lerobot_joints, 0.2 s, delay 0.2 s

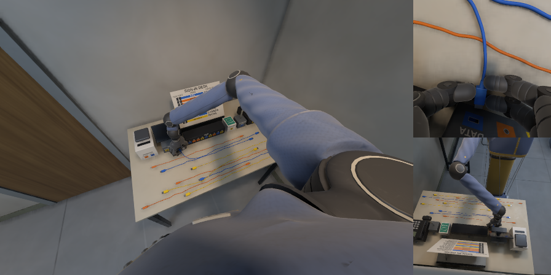R joints 76 19 -117 85 -58 -15 48, 746 -63 2, 7 -4 -100, -30 95 -6, 11, tips 0 -20 158, 15 11 158, -15 15 160. Torso joints 930. Base. Camera 127 -33 938, 56 -23 -79, -38 -92 0
{"j1.pos": 76.5, "j2.pos": 19.0, "j3.pos": -116.9, "j4.pos": 84.5, "j5.pos": -58.0, "j6.pos": -14.6, "j7.pos": 48.4, "grip.pos": 7, "thumb_x.pos": 0.0, "thumb_y.pos": -20.0, "thumb_z.pos": 158.4, "index_x.pos": 15.2, "index_y.pos": 11.1, "index_z.pos": 158.4, "middle_x.pos": -15.2, "middle_y.pos": 15.3, "middle_z.pos": 159.8, "t1.pos": 929.6, "forward.pos": 0.0, "left.pos": 0.0, "turn_left.pos": 0.0}

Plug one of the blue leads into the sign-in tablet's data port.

{"j1.pos": 76.4, "j2.pos": 19.0, "j3.pos": -117.1, "j4.pos": 84.5, "j5.pos": -58.0, "j6.pos": -14.7, "j7.pos": 48.4, "grip.pos": 0, "thumb_x.pos": 0.0, "thumb_y.pos": -0.8, "thumb_z.pos": 148.2, "index_x.pos": 15.2, "index_y.pos": -0.8, "index_z.pos": 152.3, "middle_x.pos": -15.2, "middle_y.pos": 0.0, "middle_z.pos": 152.6, "t1.pos": 929.4, "forward.pos": 0.0, "left.pos": 0.0, "turn_left.pos": 0.0}
